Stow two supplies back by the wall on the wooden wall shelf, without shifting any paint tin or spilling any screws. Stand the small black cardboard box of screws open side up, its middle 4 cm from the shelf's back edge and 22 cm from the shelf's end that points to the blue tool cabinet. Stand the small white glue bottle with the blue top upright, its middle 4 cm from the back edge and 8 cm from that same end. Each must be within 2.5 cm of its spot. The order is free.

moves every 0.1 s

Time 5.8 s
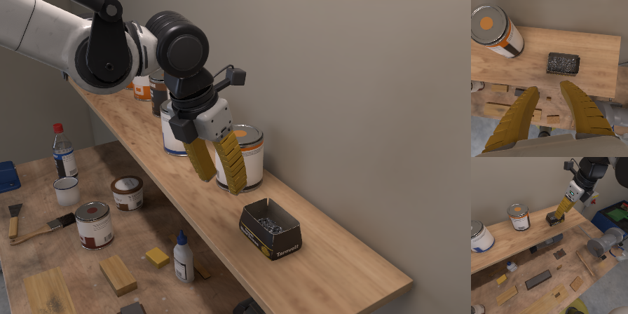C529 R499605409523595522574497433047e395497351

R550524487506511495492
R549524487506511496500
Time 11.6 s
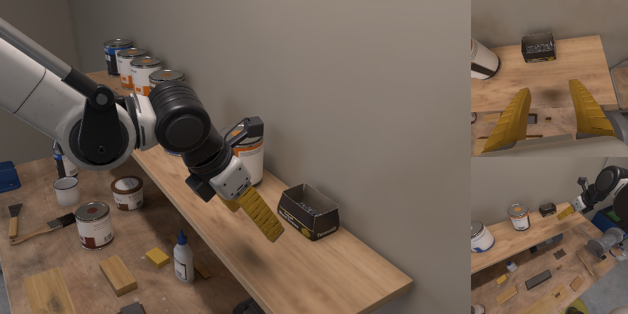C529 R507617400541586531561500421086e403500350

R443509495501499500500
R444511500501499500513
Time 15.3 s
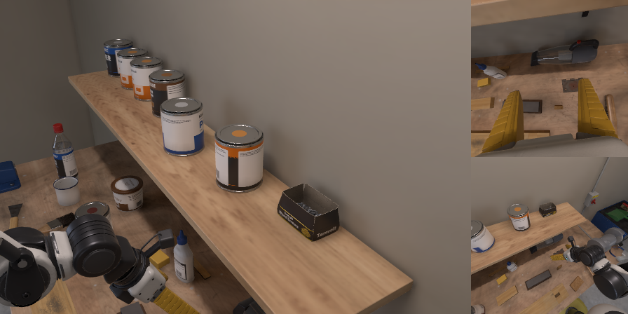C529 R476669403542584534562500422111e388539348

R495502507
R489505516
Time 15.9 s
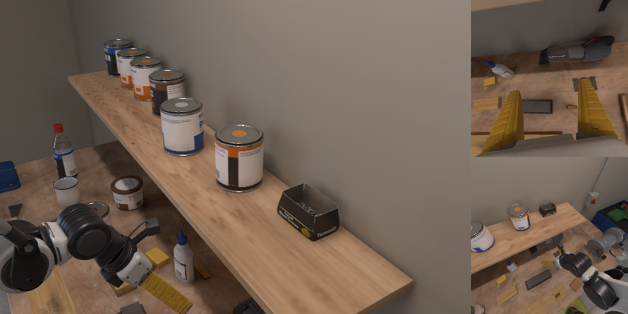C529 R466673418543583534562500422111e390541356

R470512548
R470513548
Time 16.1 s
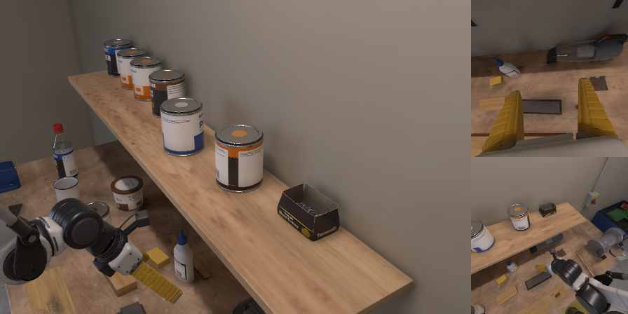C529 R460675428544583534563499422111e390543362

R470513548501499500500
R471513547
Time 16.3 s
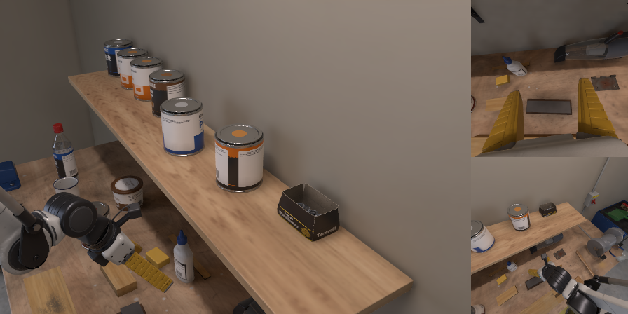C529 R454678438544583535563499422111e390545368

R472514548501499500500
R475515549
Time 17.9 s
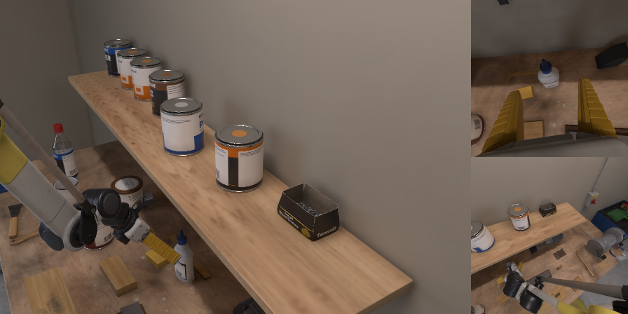C529 R453703484545581538564500423111e397573403

R507513506500500499497
R513523511
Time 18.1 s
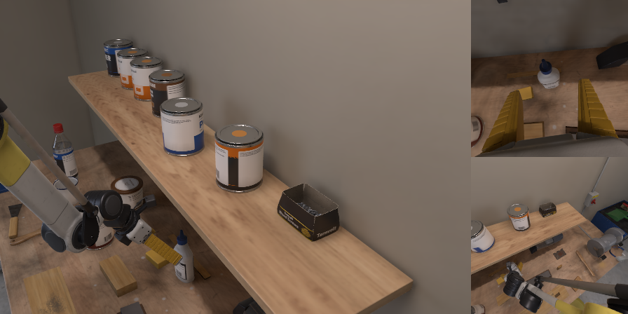C529 R454706486545581538564500423111e398575405

R517530514500500500495
R518531515
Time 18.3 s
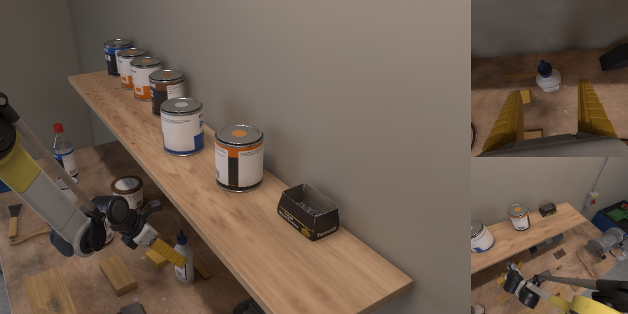C529 R457712488545581538564500423106e401581408

R516529514500500500492
R512523511
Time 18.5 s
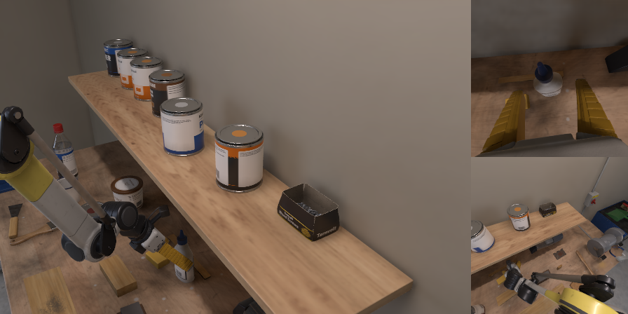C529 R461718491545581538564500423098e403588411

R510519508500500500494
R508515506
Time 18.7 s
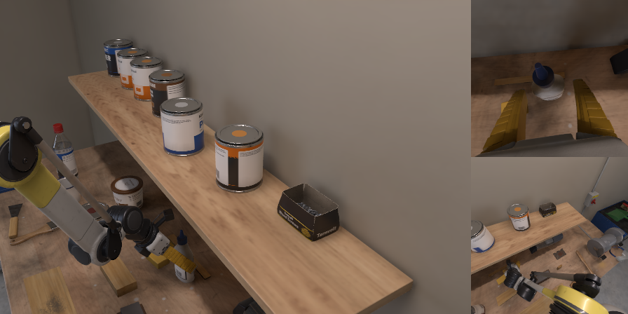C529 R463722493545581538564500423093e404592412

R507512505
R504507504
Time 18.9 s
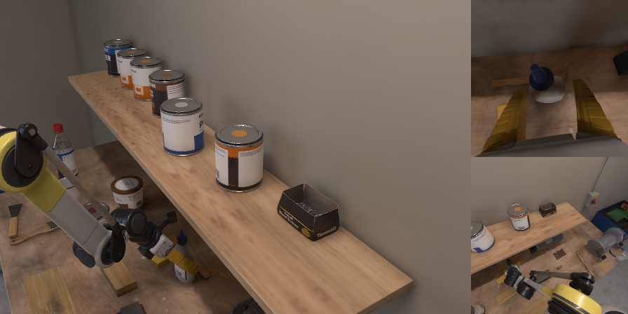C529 R465725494545581538564500423093e405595413

hold
R500500500
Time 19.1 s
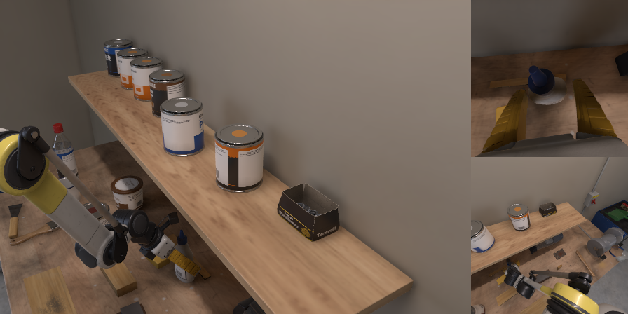C529 R465725495545581538564500423093e406596413

R500500499500500500460
R500500500500500500460
R500500500500500500460
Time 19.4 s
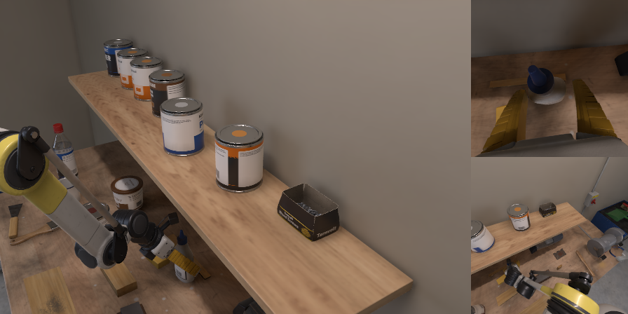C529 R465725495545581538564500423093e406596413

hold
R500500500500500500460
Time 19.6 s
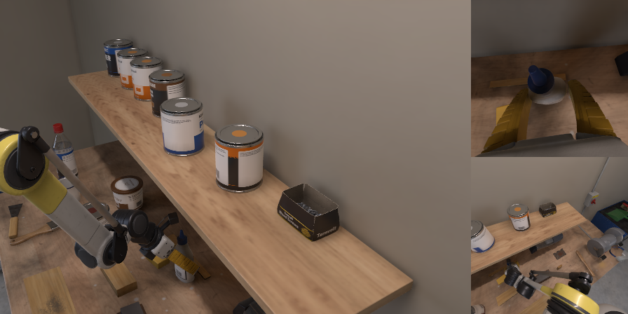C529 R465725495545581538564500423064e406596413

R500500500500500500460
R500500500500500500490
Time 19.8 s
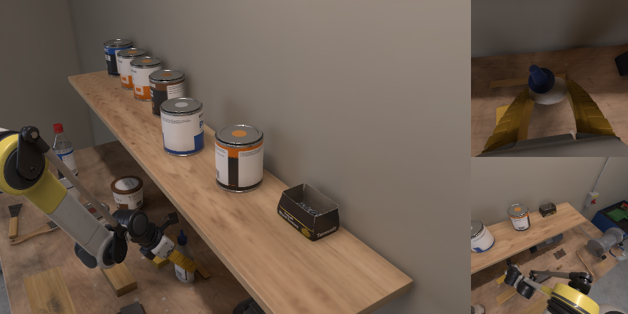C529 R465725495545581538564500423063e406596413

R500500500500500500490
R500500500500500500490
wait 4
R499491499
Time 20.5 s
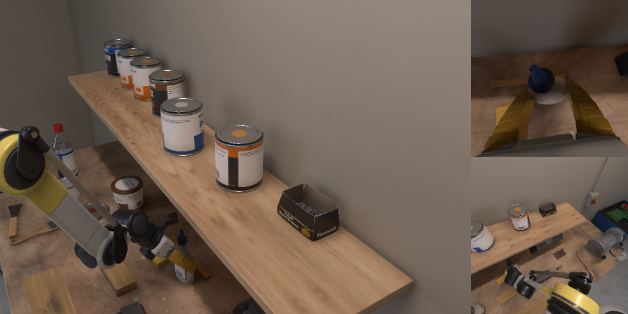C529 R465725495545581538564500423063e406596413

R498481497
R497471490
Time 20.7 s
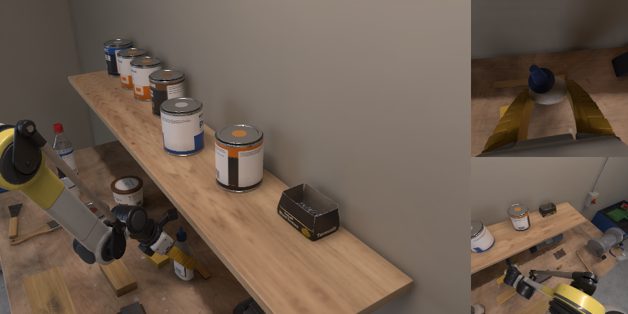C529 R464721494545581538564500423063e405593412

R496466482500501500500
R496465469
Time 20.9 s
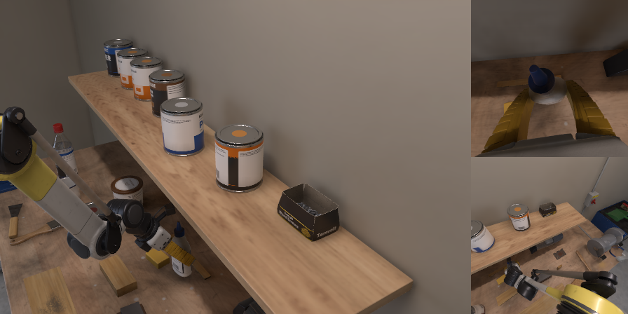C529 R464713489545581537563500423063e404586409

R496468458500501500500
R496471451500502500500
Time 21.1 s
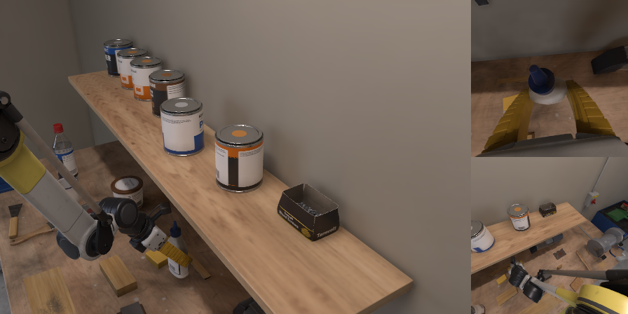C529 R463707480545581537563500422063e403578404

R496472449
R496473448
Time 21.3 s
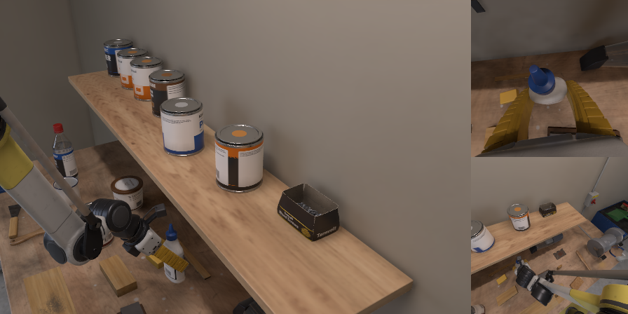C529 R462701469546581537562500422063e402570398

R496473447500502500500
R496472447
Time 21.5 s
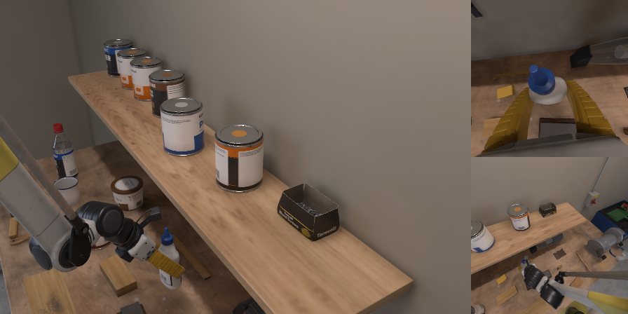C529 R461696459546581536561501421063e401563392

R497472447
R499471448499502500500
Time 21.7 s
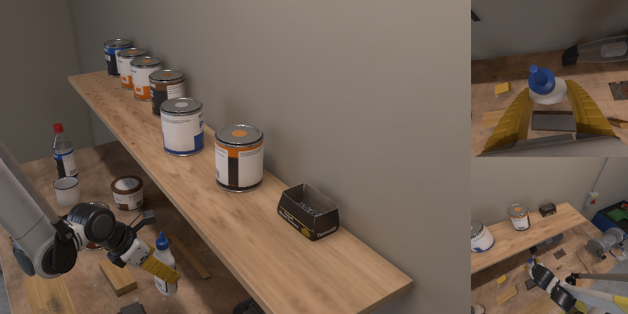C529 R460690448546581536561501421063e400557384

R501470450
R504467452
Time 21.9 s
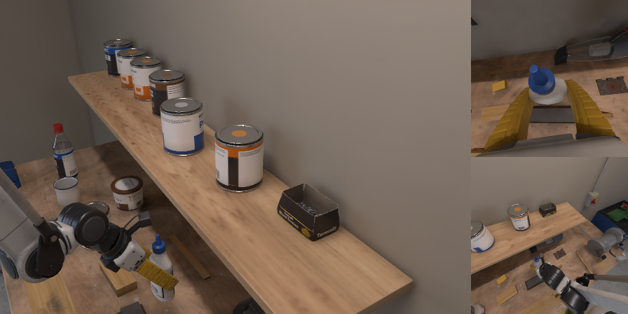C529 R460683437546581535560501420063e397550375

R507465454500502499500
R511463456
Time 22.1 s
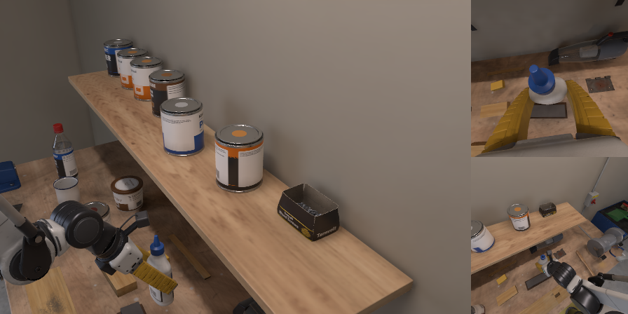C529 R462676428547581535559500419063e393545366

R514461458500502499500
R517460461500502499500
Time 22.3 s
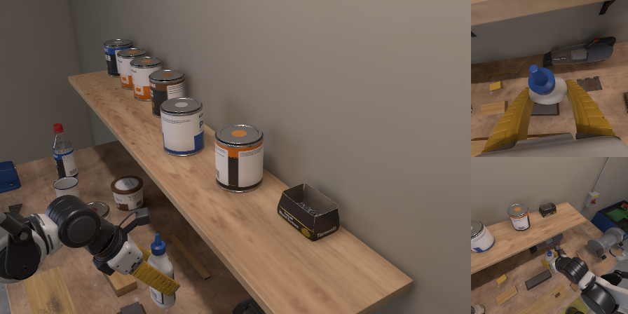C529 R465668419547582534558501419063e386540355

R519459464
R521458465500502498500
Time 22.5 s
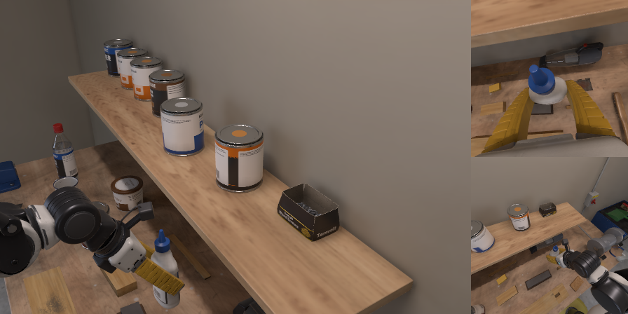C529 R469659412547582534558501418063e379537346

R521457465
R522457465500502499500
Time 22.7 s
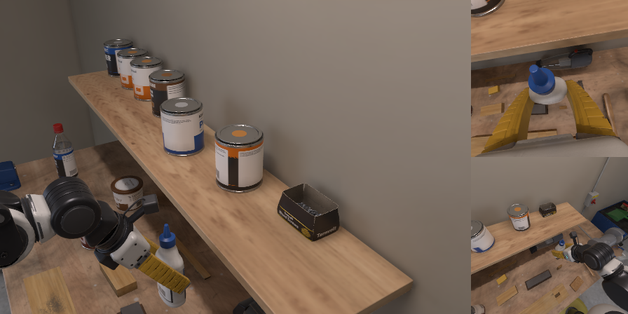C529 R473650405547581533557500418063e371536340

R522458466500502499500
R523457466500502499500
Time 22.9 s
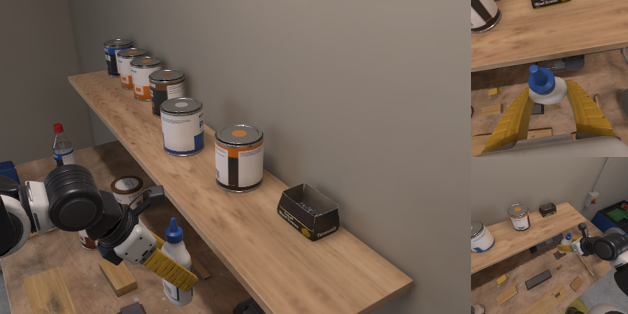C529 R478641397548582533556501417063e365536335

R522458466500502498500
R521458466500502499500
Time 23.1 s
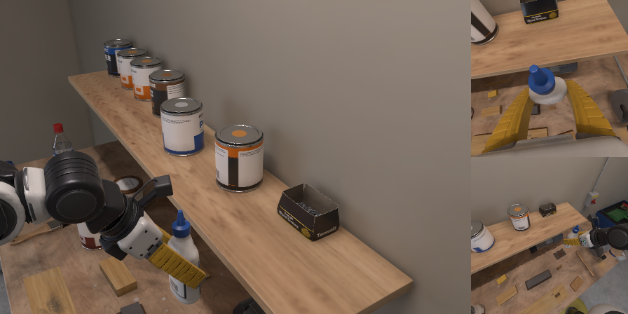C529 R482632390548581533555500417063e359536333

R522458466500502499500
R526459468500502499500
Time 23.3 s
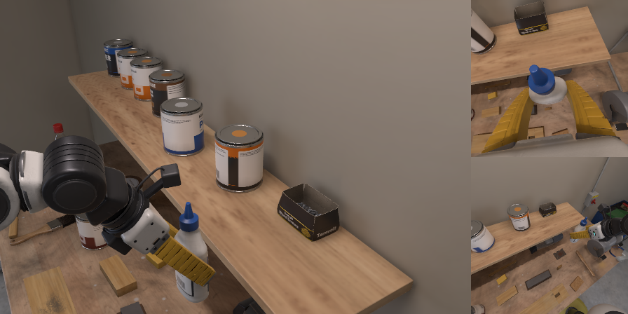C529 R487624383548581532554501416063e356536333

R531460472
R539465480500502499500
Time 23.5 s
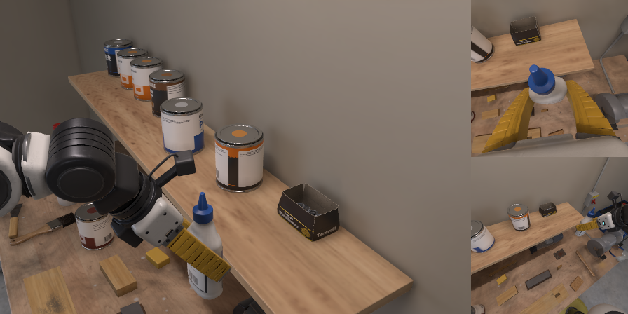C529 R493615377549581532554501416063e356536334

R547473489
R553483502
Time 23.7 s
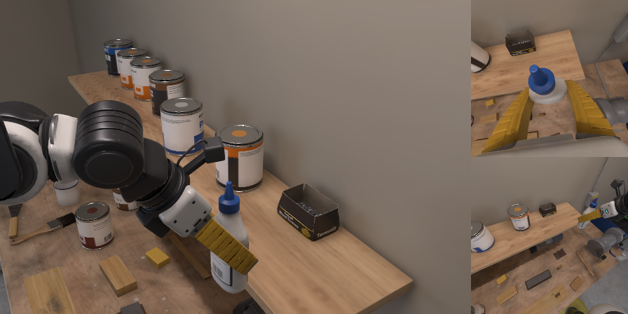C529 R504610376549581531553501415063e363536335

R555493512
R555499519
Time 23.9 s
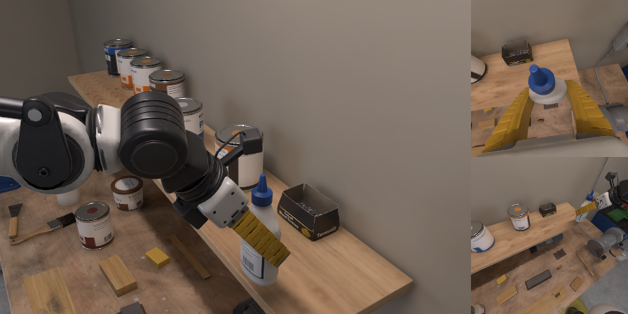C529 R515609379549581531553501415063e373536337

R555502523
R554504525
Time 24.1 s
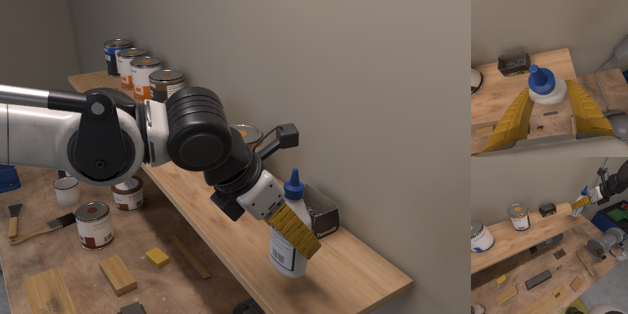C529 R527610383549581531553501415063e385538340

R553505525
R553505524
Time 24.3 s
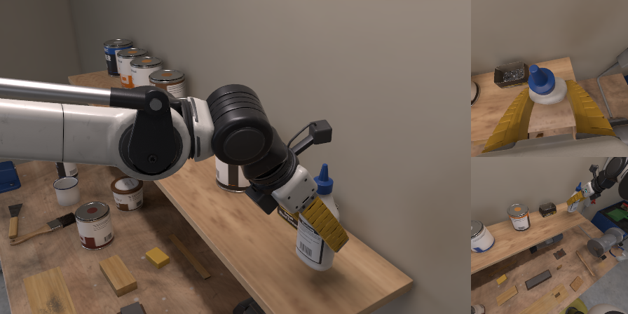C529 R537611388549581531553501415063e396541343

R552505523
R545508522
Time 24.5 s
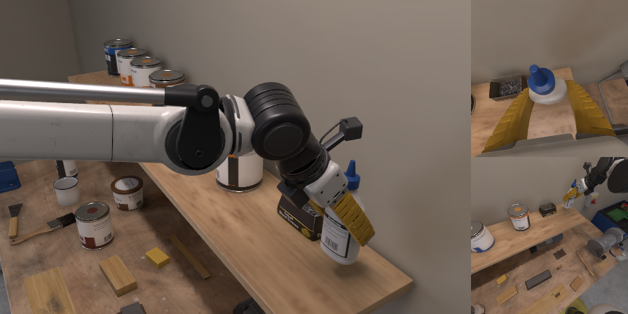C529 R548612392549582531553501415063e407546346

R535510519
R524511514
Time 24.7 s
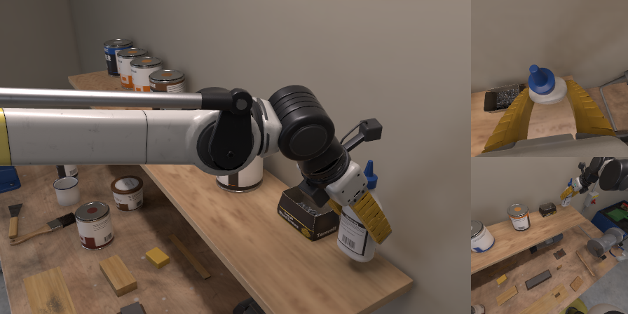C529 R555615396549581531553500415063e414550348

R515510510
R507507506
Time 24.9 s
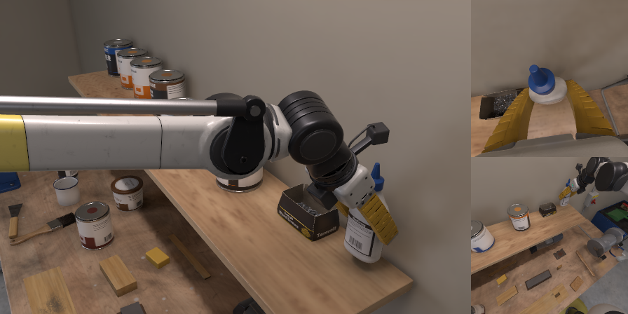C529 R558617398550581531553500415063e418553349

hold
hold
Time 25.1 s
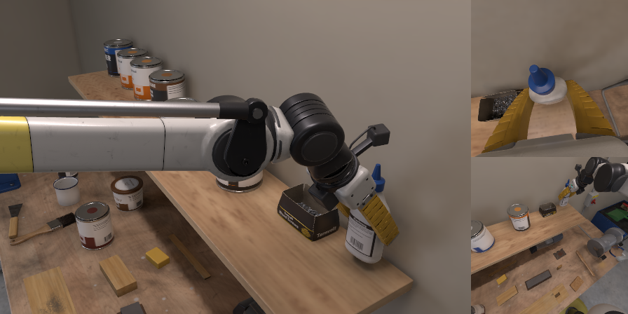C529 R558617398550581531553500415063e418553350

R499499499
hold
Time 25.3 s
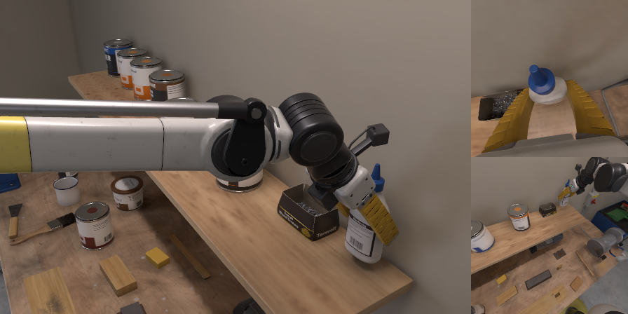C529 R558617398550581531553500415063e418553350

hold
R500503500
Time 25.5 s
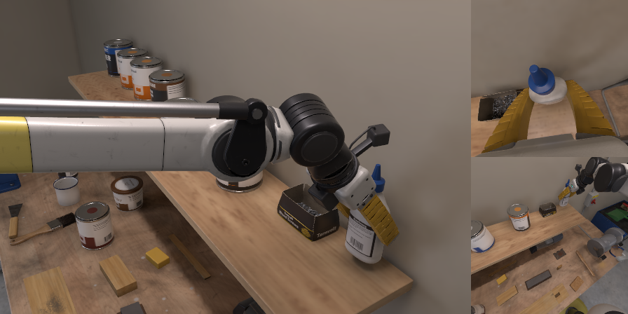C529 R558617398550581531553500415063e418553350

R500506500
R500509500
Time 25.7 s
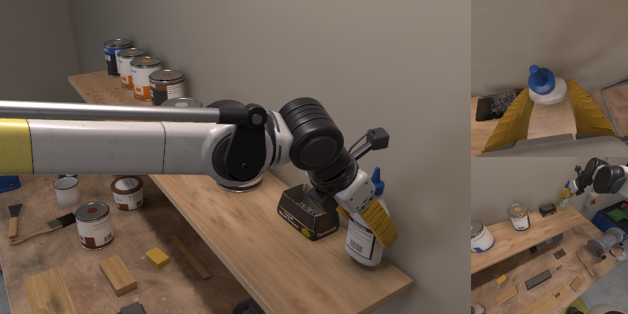C529 R558619398550581531553500415063e419554350

R499509500
R499509500
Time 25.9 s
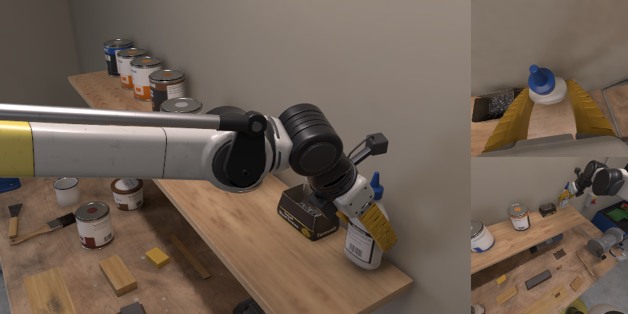C529 R558621398550581531553500415063e419554350

R500508500499500500529
R500505500
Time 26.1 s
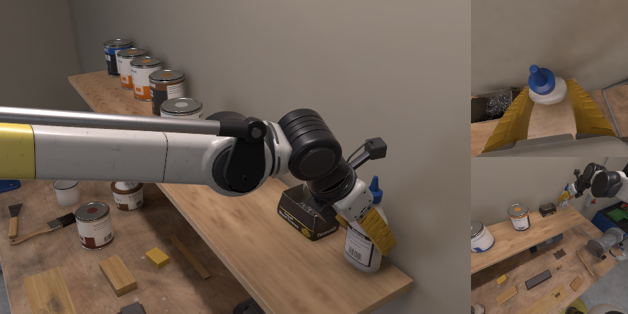C529 R558623398550581531553500415063e419554350

hold
hold
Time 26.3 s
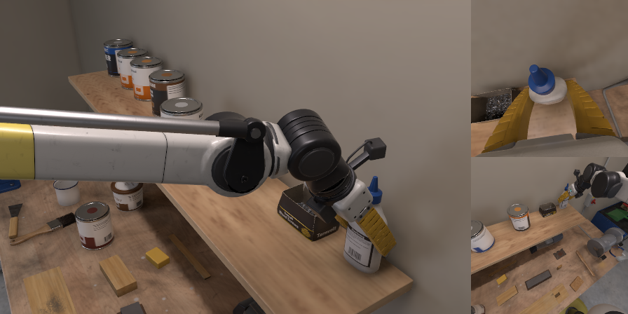C529 R558623398550581531553500415067e419554350

hold
hold
